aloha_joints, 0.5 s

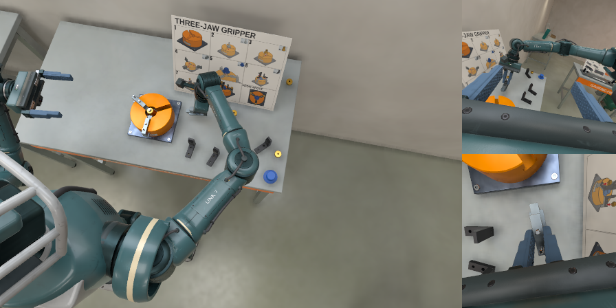R joints 74 31 -85 67 -87 75 -65, 556 -153 82, -5 27 -96, 99 15 -1, 16. L joints 19 25 14 121 -72 85 -30, 393 160 362, 18 -98 -7, -98 -18 11, 110. Torso joints 491. Base. Camera 150 -385 1079, 25 7 -97, 23 -97 -1
[0.333, 0.434, 0.242, 2.108, -1.264, 1.490, -0.522, 1.00, 1.289, 0.532, -1.485, 1.163, -1.512, 1.307, -1.137, 0.14, 0.491, 0.000, 0.000, 0.000]

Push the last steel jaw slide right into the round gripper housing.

[0.332, 0.434, 0.243, 2.109, -1.263, 1.491, -0.522, 1.00, 1.362, 0.300, -1.497, 0.926, -1.500, 1.438, -1.478, 0.00, 0.492, 0.000, 0.000, 0.000]
